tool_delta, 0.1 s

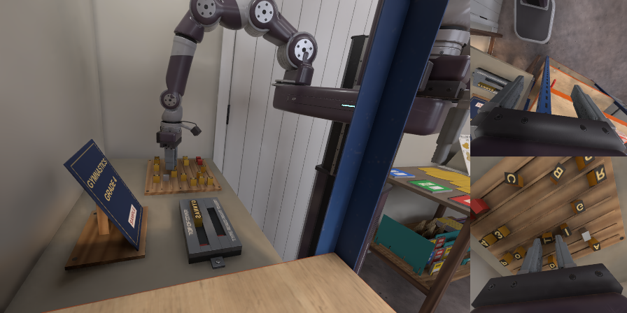R -196 279 702, 1 100 0, 1 0 -100, 28. L 261 55 322, 0 100 0, 60 0 -80, 94. Base. Camera 1166, 3 30 95, 99 -11 0

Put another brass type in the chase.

R500500501500500500482 L500500500 B500500500
